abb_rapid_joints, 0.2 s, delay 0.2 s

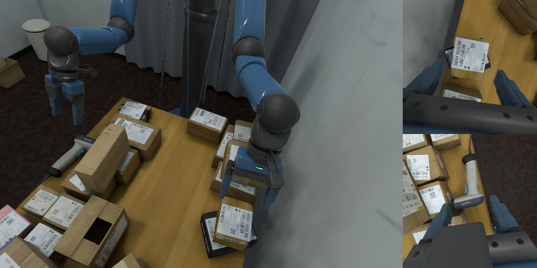R joints -7 30 86 -4 -96 10, 666 -156 184, 34 -3 -94, -7 -100 0, 72. L joints 19 48 59 5 -87 168, 736 423 229, 36 4 -93, 11 -99 0, 94. Torso joints 725. Camera 992 348 712, -63 -14 -77, -34 94 11
T_ROB_R: MoveAbsJ [-7.4,29.7,85.6,-4.0,-95.6,10.5], vmax, fine, tool0;
T_ROB_R: g_MoveTo 71.7;
T_ROB_L: MoveAbsJ [19.1,48.3,59.4,4.7,-86.9,167.8], vmax, fine, tool0;
T_ROB_L: g_MoveTo 93.9;
Set_torso [725.1];

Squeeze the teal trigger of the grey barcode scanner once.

T_ROB_L: MoveAbsJ [19.2,48.5,62.7,4.8,-90.6,167.9], vmax, fine, tool0;
